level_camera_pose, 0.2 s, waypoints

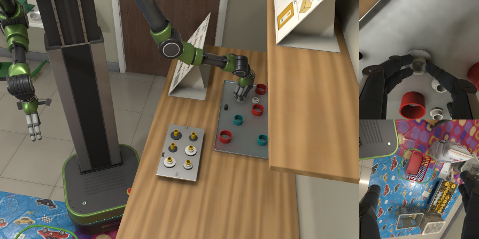R -562 1078 973, 10 94 -33, 29 -34 -89, 126, tips 0 -75 146, 12 74 147, -12 74 147. L 356 1159 1303, 0 100 0, 77 0 64, 19, tips 0 19 145, 12 -18 146, -12 -16 146. Base. Camera 2012, 2 72 70, 100 -3 0
R359770493510594467529466411126t500500500i500500500m500500500 L589790576500600500577500564019t500500500i500500500m500500500 B500500500

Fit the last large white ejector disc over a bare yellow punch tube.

L587782574500600500577500563004t500495499i500505498m500504498
